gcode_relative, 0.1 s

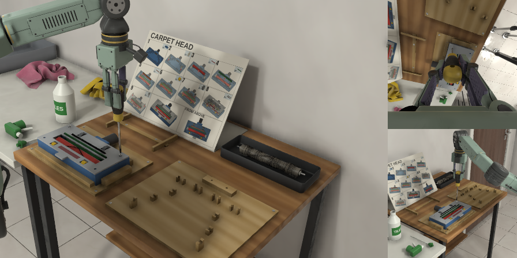R 685 138 221, 0 0 -100, -96 -29 0, 31. Base. Camera 20 -667 706, 68 55 -48, 65 -76 4

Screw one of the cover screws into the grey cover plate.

G91 G1 X0.0 Y0.0 Z0.0 A0.0 B0.0 C12.1 S21.7
